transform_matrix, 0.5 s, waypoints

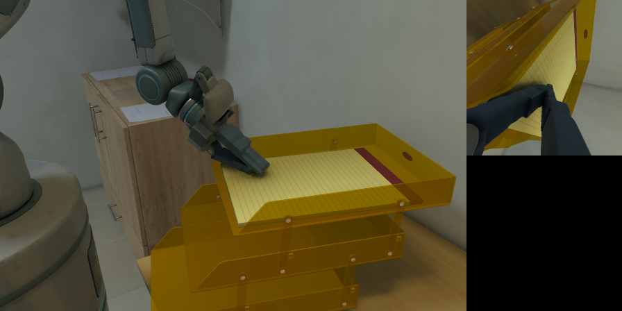R 475 -31 212, 45 -68 -58, 11 -60 79, 0. Camera 143 -607 546, 40 82 -42, 89 -46 -4
matrix: 0.885 0.106 0.453 0.475 0.420 -0.602 -0.679 -0.031 0.201 0.792 -0.577 0.212; gripper: 0.000

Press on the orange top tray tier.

matrix: 0.977 -0.132 0.166 0.440 0.056 -0.595 -0.802 -0.028 0.204 0.793 -0.574 0.210
